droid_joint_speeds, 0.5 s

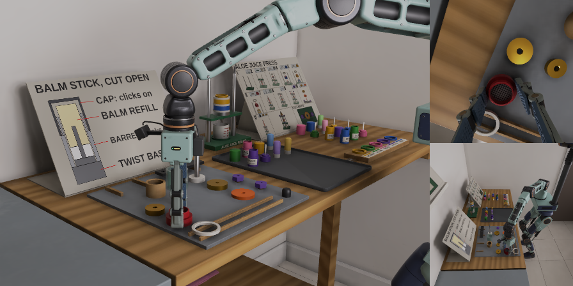R joints -51 75 8 46 -9 59 18, 427 548 32, 0 1 -100, 64 -77 -1, 54. Torso joints 384. Base. Camera -271 1207 441, 65 -72 -26, -74 -67 1

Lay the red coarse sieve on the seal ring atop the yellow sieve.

[0.01, -0.15, 0.01, 0.06, 0.01, 0.09, 0.00, 0.65, 0.000, 0.000, 0.000, 0.000]
